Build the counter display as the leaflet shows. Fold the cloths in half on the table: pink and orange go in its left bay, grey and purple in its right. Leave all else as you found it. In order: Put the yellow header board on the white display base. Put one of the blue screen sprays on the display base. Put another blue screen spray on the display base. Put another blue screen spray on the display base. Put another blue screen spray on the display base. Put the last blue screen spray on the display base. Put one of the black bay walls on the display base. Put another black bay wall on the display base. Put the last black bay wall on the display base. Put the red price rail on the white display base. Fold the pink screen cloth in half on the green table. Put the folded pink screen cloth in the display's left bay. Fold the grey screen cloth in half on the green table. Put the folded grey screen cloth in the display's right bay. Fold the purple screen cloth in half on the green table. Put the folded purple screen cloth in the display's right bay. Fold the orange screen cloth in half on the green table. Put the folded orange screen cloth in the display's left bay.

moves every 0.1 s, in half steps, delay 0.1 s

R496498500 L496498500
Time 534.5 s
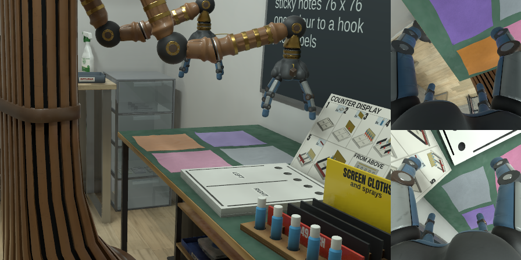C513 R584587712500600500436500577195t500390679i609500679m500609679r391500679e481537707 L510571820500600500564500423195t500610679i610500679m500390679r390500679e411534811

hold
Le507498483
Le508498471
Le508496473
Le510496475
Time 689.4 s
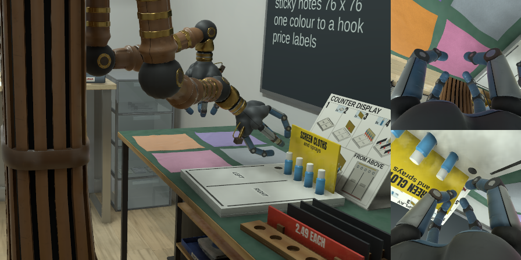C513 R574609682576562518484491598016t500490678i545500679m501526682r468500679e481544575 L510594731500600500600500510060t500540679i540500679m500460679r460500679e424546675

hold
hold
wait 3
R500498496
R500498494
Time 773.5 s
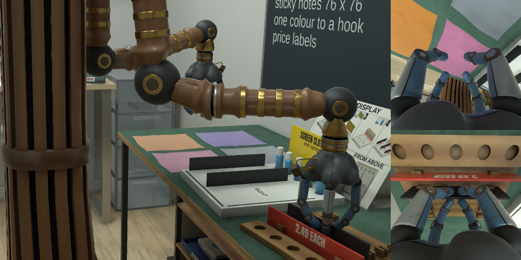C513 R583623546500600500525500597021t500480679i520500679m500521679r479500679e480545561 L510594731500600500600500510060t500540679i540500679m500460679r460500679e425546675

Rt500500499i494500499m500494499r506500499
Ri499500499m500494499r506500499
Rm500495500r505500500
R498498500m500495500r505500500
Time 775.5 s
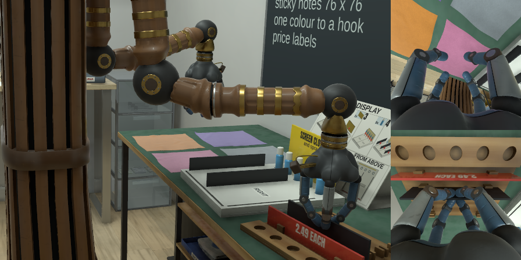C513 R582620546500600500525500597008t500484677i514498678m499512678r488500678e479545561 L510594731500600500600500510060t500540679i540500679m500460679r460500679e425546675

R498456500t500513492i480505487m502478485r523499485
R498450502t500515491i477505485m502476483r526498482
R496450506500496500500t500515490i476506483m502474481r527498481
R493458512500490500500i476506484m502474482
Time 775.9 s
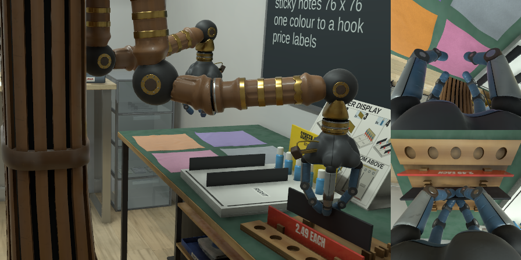C513 R582611546500600500525500597007t500484677i513498677m499511678r488501678e479545561 L510594731500600500600500510060t500540679i540500679m500460679r460500679e425546675

R488476521500484500500
R484490527500480502500
R484498529500476502500
R484500529502474500500
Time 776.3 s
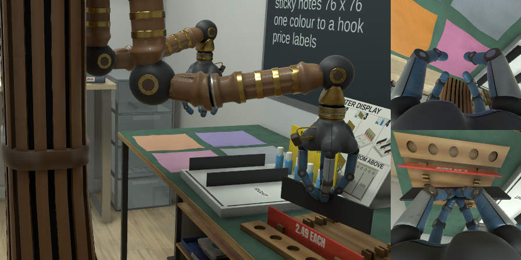C513 R580606550500600500514500599007t500485676i513498677m499511677r488501677e477546560 L510594731500600500600500510060t500540679i540500679m500460679r460500679e425546675

R484500531502476500500
R484500531502476500500
R484500531502476500500i477507485
R484500529502476500500
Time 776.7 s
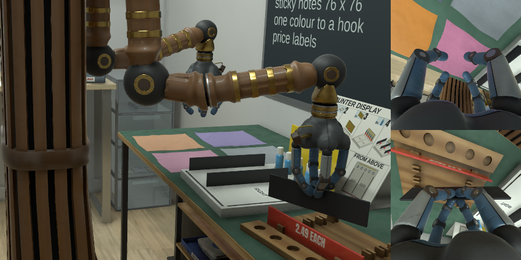C513 R577606557500600501495499600007t500485676i513498677m499511677r488501677e473546559 L510594731500600500600500510060t500540679i540500679m500460679r460500679e425546675

R484498529500474500500
R484498531500474500500
R484500531502476500500t499514492i477508485
R482500529502476500500
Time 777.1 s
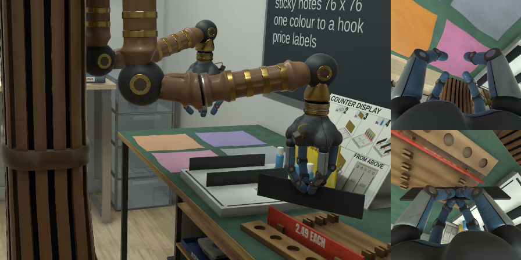C513 R574606564500600501475499597007t500485676i513498677m499511677r488501677e471546558 L510594731500600500600500510060t500540679i540500679m500460679r460500679e425546675

R482500529502476500500
R484498531502476500500
R484498531502476500500e497498490
R484500531500474500500
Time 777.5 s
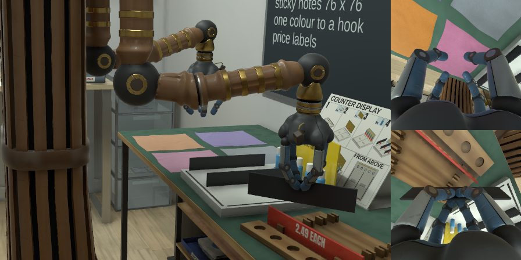C513 R571606571499600502457498590007t500485677i513498677m499511677r488501677e468546557 L510594731500600500600500510060t500540679i540500679m500460679r460500679e425546675

R484500529500474500500
R484500529502476500500t499514491i477509484r527497480
R484500531502476500500
R484498529502476500500
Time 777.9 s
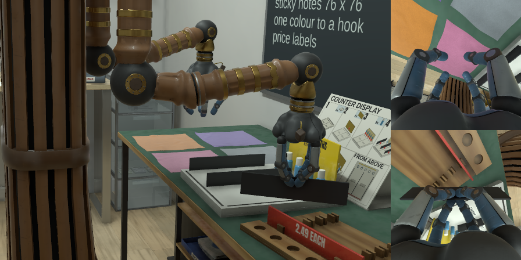C513 R568607578499600502440497580007t500485677i513498677m499511677r488501677e467545555 L510594731500600500600500510060t500540679i540500679m500460679r460500679e425546675

R484498529502476500500
R484500531500476500500
R484500531500476500500
R484500529502476500500t499514492i477510485r527497481
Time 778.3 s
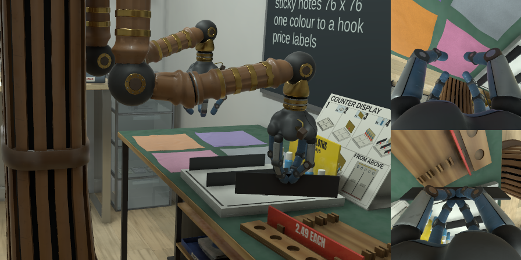C513 R564607585498600502426497568007t500485677i513498677m499511677r488501677e466545554 L510594731500600500600500510060t500540679i540500679m500460679r460500679e425546675

R484500529502474500500
R484500529500474500500t499514492
R484500529500476500500t499514491m502474481
R484504531502478500500t499514491
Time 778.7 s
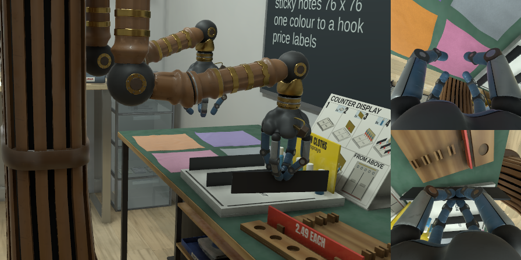C513 R561607591498600502415497552007t500485677i513498677m499511677r488501677e465545554 L510594731500600500600500510060t500540679i540500679m500460679r460500679e425546675

R490514529502484500500t499514491
R494524526500492500500t499514492i477510485
R496526522t499514492r527496481
R497526518t499514492i477511485
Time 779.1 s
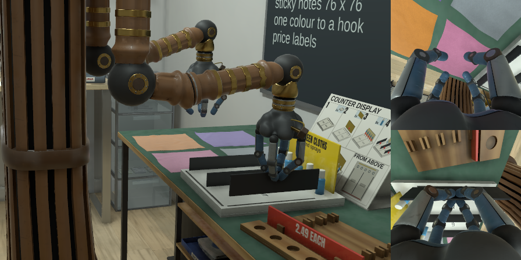C513 R559611598497600502409497541007t500485677i513498677m499512677r488501677e466545554 L510594731500600500600500510060t500540679i540500679m500460679r460500679e425546675

R497522514t499514492
R497514508t499514491
R500506504502500498500t499514491
Rt499514491
